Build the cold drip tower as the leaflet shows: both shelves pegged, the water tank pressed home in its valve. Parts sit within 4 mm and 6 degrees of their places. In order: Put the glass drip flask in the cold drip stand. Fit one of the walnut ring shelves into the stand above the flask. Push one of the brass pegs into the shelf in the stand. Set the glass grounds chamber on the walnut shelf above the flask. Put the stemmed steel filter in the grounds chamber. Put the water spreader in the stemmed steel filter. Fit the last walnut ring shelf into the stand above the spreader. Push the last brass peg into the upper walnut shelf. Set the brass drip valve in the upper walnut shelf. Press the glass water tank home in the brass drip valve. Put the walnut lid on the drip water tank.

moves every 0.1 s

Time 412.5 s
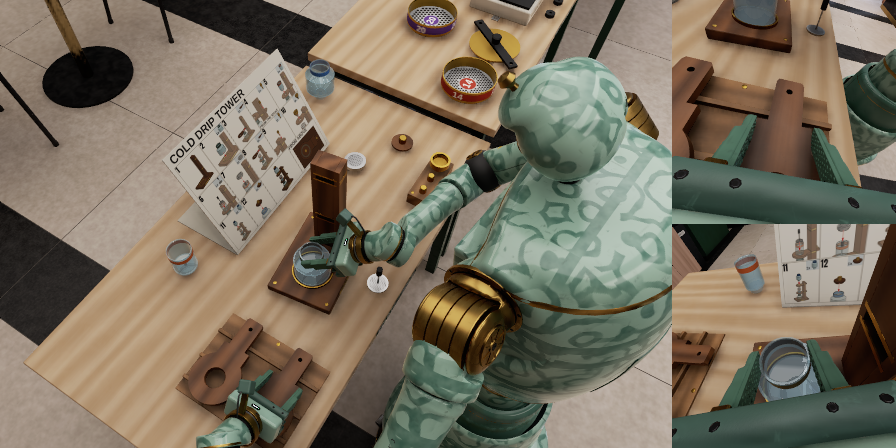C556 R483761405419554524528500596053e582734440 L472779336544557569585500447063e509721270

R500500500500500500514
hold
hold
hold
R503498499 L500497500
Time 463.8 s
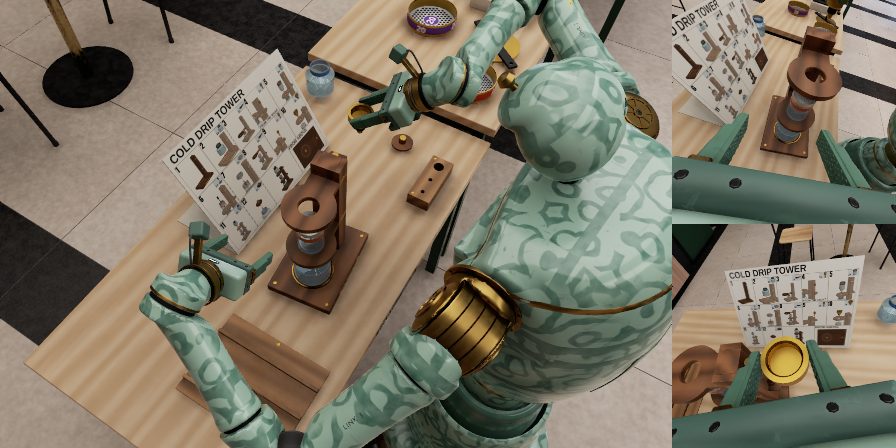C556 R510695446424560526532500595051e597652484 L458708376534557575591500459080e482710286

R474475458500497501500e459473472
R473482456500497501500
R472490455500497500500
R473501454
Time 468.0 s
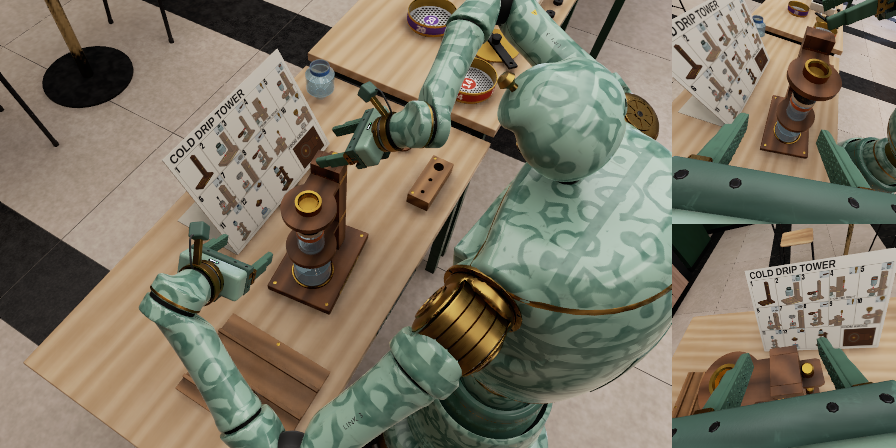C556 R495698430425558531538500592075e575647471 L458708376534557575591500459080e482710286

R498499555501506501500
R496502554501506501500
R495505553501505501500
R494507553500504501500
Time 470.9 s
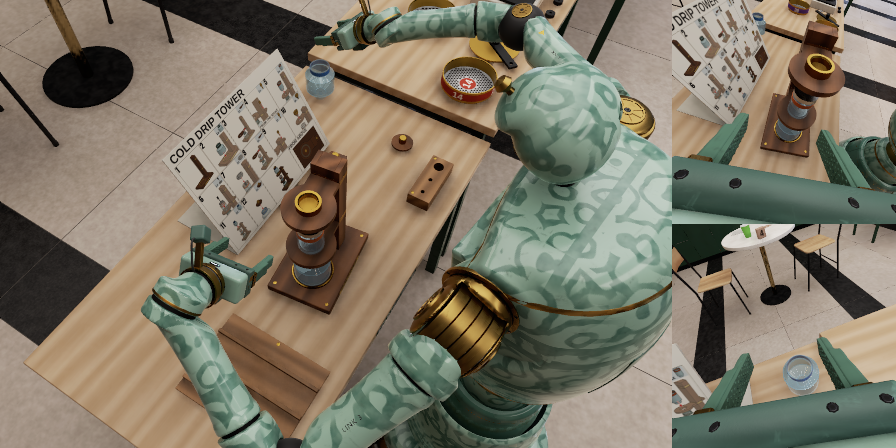C556 R496723545437551559569500573075e595676487 L458712376534558574591500459080e481709283

R500526500499500500500e503531507 L500525501e497502488
R500525500e503530507 L500524501e498505490
R500521500e503527507 L500522499e498508492
R500519500e503526507 L500519499e498510494
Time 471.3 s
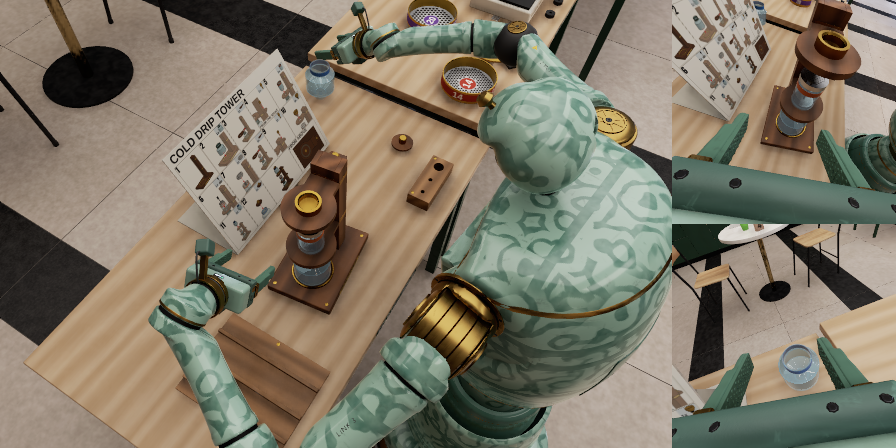C556 R496734545437552559569500573075e597688490 L458723376534558574591499459080e480711279

R500518499e503525507 L501518500e498510495
R501517500e504524507 L501517500e498509495
R501518500e503525507 L501519499e498510495
R500518500e503526507 L500518499e498511496
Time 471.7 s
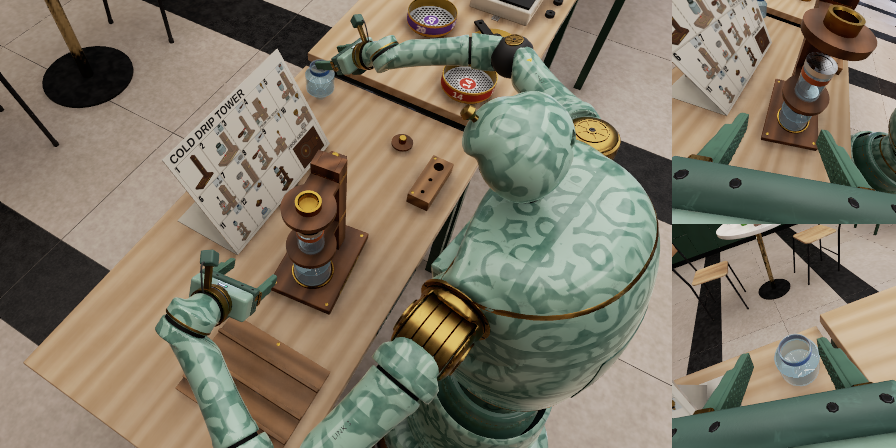C556 R496742545438552559569500573075e598699493 L458731376534558574591499459080e479715277

R500516499e504527507 L501516499e499512496
R501509499501500500500e505525507 L501511499e499513497
Re504516505 L502504499501500500500e499507498
R500498499
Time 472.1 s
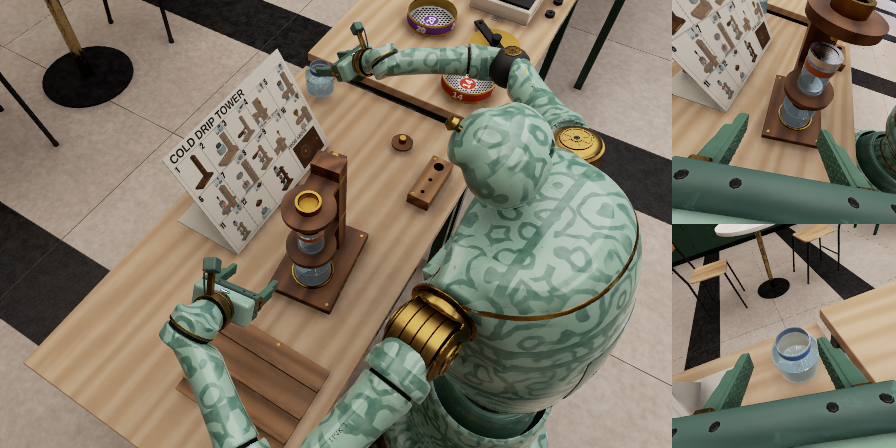C556 R496746545438551559569500573075e600709496 L458735376534557575591500459080e479720276

hold
hold
hold
R499506504500499501500
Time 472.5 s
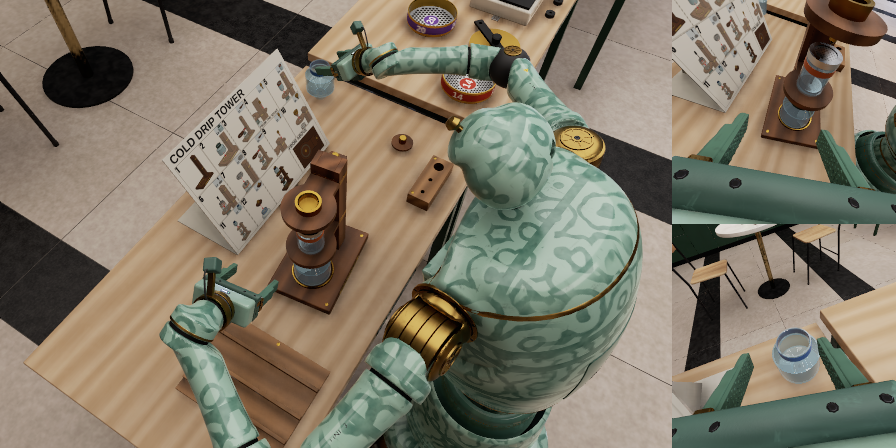C556 R496746545437551559568500573075e600709496 L458735376534557575591500459080e479720276

R498511507
R498514507
R497513506
R498507504
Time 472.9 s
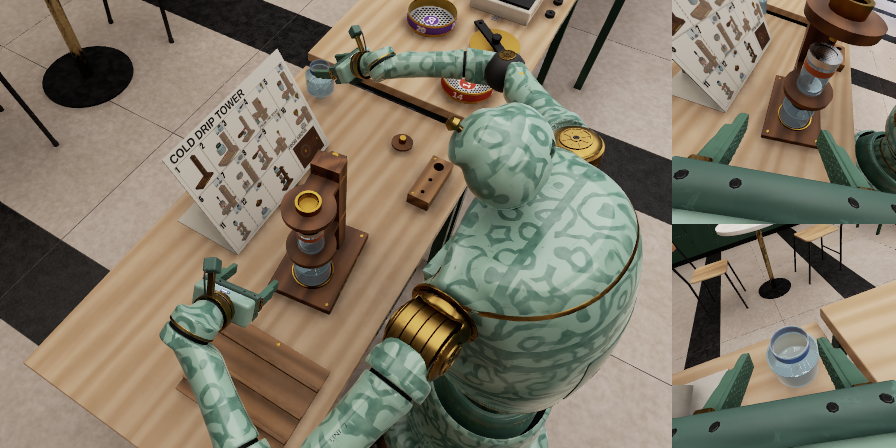C556 R494751548437551558568500573075e598712495 L458735376534557575591500459080e479720276

hold
hold
hold
R497504506
R493509512
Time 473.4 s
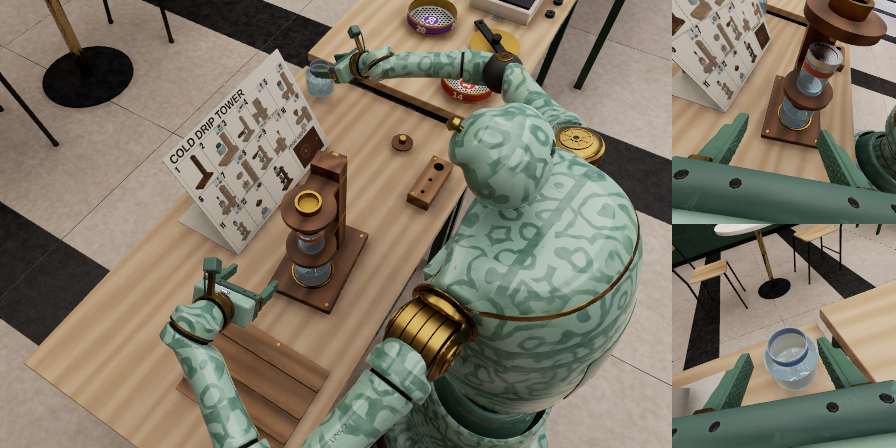C556 R494752549437551559568500573075e596712495 L459735376534557575591500459080e479720276

R489512514
R488512513
R490509510
R493505506
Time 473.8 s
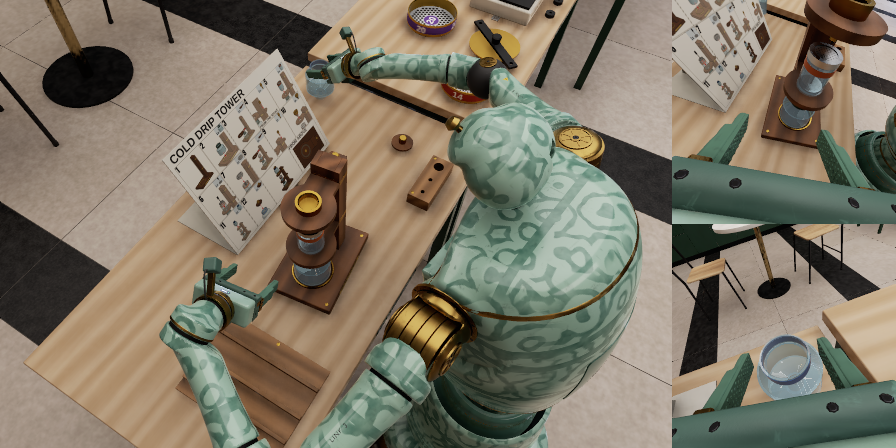C556 R489757555437551558568500573075e588714492 L458735376534557575591500459080e479720276

R497502503
hold
hold
R501499500500500500465
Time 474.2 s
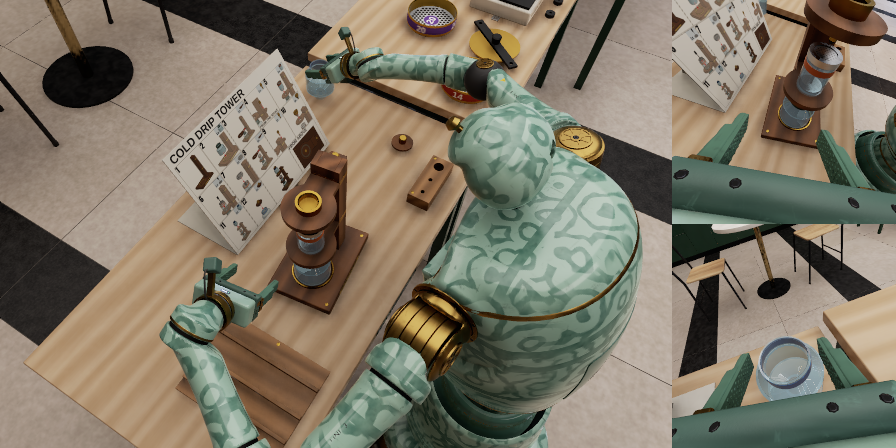C556 R488758556437551559568500573075e586714491 L458735376534557575591500459080e479720276

hold
hold
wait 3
R500494499
R500487498
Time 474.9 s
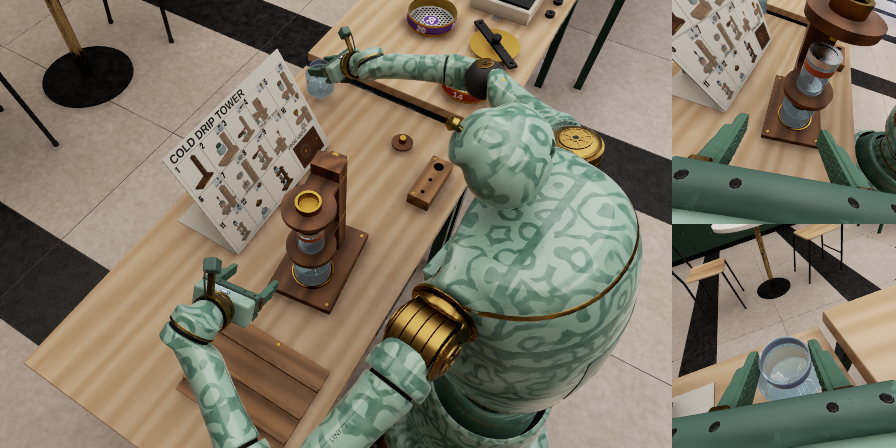C556 R488757556437551558568500573055e586714492 L458735376534557575591500459080e479720276

R500478492500499500500
R500474483500497500500
R500475473500495501500
R501480467500495501500
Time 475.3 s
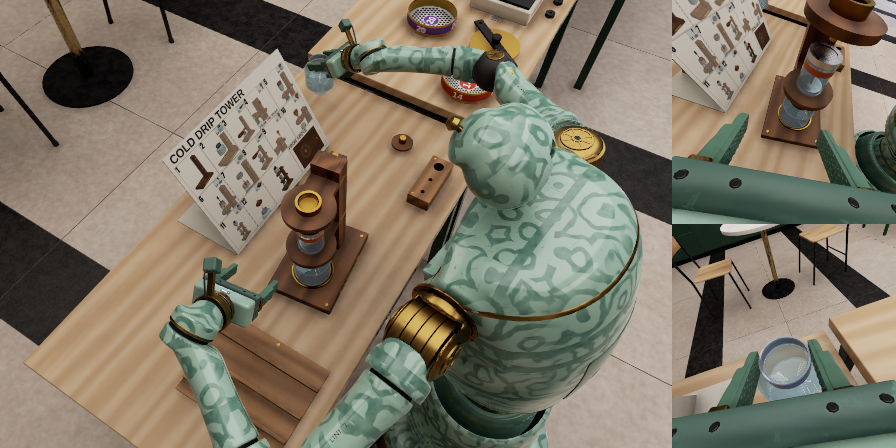C556 R488748549434551556565500576055e591709494 L458735376534557575591500459080e479720276

R501486472500496500500
R500492481500497500500
R499496490
hold
